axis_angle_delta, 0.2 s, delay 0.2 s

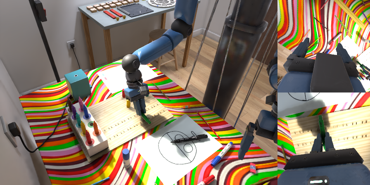R 430 -178 42, 13 36 -93, 96 -27 3, 14. L 507 281 249, 34 9 -94, 26 -97 0, 94. Base. Camera 905 205 711, -57 -47 -67, -64 77 0

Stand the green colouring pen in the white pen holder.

right position: 2.5 -0.7 3.7; rotation: -0.87 -0.18 0.45 15.5; gripper: 0.0
left position: 0.0 0.0 0.0
base: 0.0 0.0 0.0
